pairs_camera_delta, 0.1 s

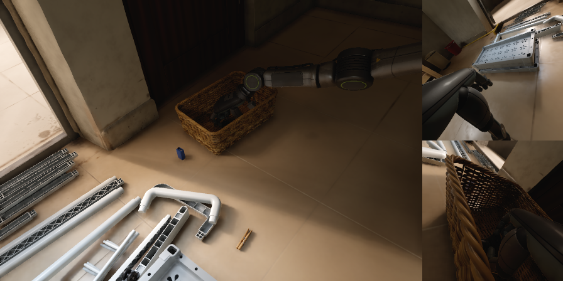R 61 -55 1281, 7 71 70, -99 -4 14, 15, tips 21 33 128, 21 77 129, 7 54 75, -12 51 67, -26 50 61. L 255 422 453, 10 71 69, 99 -11 -3, 114, tips 18 13 147, 25 -124 148, 5 -125 149, -15 -125 145, -33 -123 122. Camera 870, -10 -71 -69

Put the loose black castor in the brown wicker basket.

R: position x=-1 y=+1 z=+1 rotation rx=+0.2 ry=+0.0 rz=+0.0 grip=+1 thumb thumb_x=+0 thumb_y=-1 thumb_z=+0 index index_x=+0 index_y=+0 index_z=+0 middle middle_x=+0 middle_y=+0 middle_z=+0 ring ring_x=+0 ring_y=+0 ring_z=+0 little little_x=+1 little_y=+0 little_z=+0 | L: position x=+0 y=+0 z=+0 rotation rx=+0.1 ry=-0.1 rz=+0.0
